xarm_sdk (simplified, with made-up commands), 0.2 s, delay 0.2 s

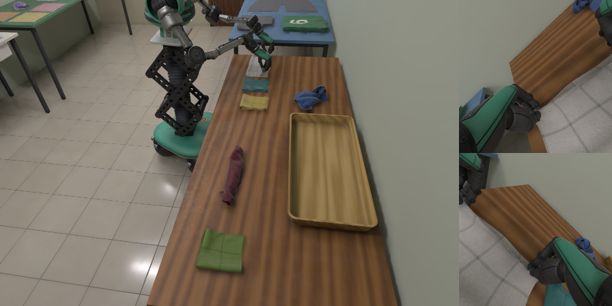R 544 -78 821, 1 0 -100, 99 11 1, 0, tips 13 41 125, 23 47 124, 4 52 126, -13 47 122, -27 49 110. L 550 140 820, 0 0 -100, -99 11 0, 0, tips 16 -47 121, 22 -57 126, 4 -53 124, -13 -50 122, -28 -53 109. Base. Camera 606 -1825 1680, -13 74 -66, 99 14 -3
right.set_servo_cartesian([543.6, -77.5, 820.6, 179.5, -0.2, 96.4])
right.set_gripper_position(0)
right.move_thumb(12.6, 41.0, 124.5)
right.move_index(22.7, 46.7, 124.4)
right.move_middle(4.4, 51.9, 125.6)
right.move_ring(-12.6, 47.2, 121.9)
right.move_little(-27.2, 49.3, 109.6)
left.set_servo_cartesian([550.4, 140.1, 819.9, -180.0, -0.2, -96.2])
left.set_gripper_position(0)
left.move_thumb(16.0, -47.2, 121.3)
left.move_index(22.4, -57.0, 125.9)
left.move_middle(4.2, -52.8, 123.7)
left.move_ring(-12.9, -50.4, 122.1)
left.move_little(-27.9, -52.6, 109.5)
base.move(0.0, 0.0, 0.0)

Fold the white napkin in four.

right.set_servo_cartesian([546.7, -78.4, 808.9, 179.5, -0.1, 96.4])
right.set_gripper_position(1)
right.move_thumb(17.9, 66.0, 113.8)
right.move_index(19.6, 36.0, 119.1)
right.move_middle(4.8, 44.7, 122.0)
right.move_ring(-12.6, 47.9, 121.8)
right.move_little(-27.1, 49.6, 109.6)
left.set_servo_cartesian([551.3, 140.4, 808.8, -180.0, -0.2, -96.2])
left.move_thumb(17.4, -60.1, 115.2)
left.move_index(20.0, -43.2, 120.3)
left.move_middle(4.7, -50.5, 123.1)
left.move_ring(-12.9, -51.0, 122.0)
left.move_little(-27.8, -53.0, 109.5)
